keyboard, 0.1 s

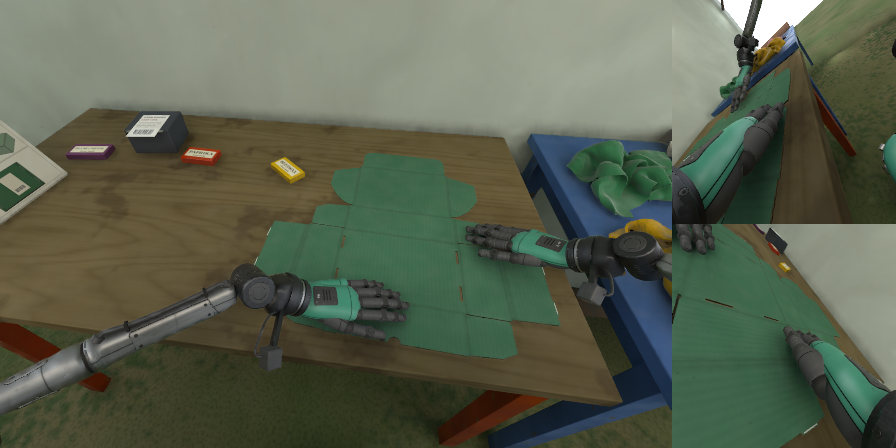R 360 543 369, -11 99 13, -66 -17 73, 31, tips 55 104 75, 26 144 97, 5 156 98, -18 145 96, -40 121 88. L 28 552 244, 24 97 4, -96 24 -13, 32, tips 55 -104 74, 27 -145 94, 4 -157 97, -18 -147 95, -40 -123 85. Base. Head -2 40. Camera 1293, 0 73 68, 100 0 0

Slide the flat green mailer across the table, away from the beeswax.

R> a4 s5 x4 L> a3 s5 x4 index -1 0 1 ring 0 1 1
